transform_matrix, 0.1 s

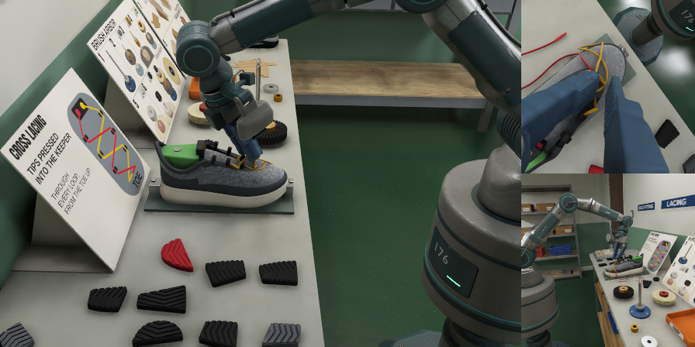R 550 -198 974, -42 -2 -91, -25 96 9, 13. Base. Camera 849 650 1502, -29 -79 -54, -94 34 2
matrix: -0.874 -0.251 -0.417 0.550 -0.267 0.963 -0.021 -0.198 0.407 0.093 -0.909 0.974; gripper: 0.013
base: 0.000 0.000 0.000

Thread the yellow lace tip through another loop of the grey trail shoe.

matrix: -0.770 -0.383 -0.510 0.559 -0.351 0.922 -0.162 -0.201 0.533 0.054 -0.845 0.978
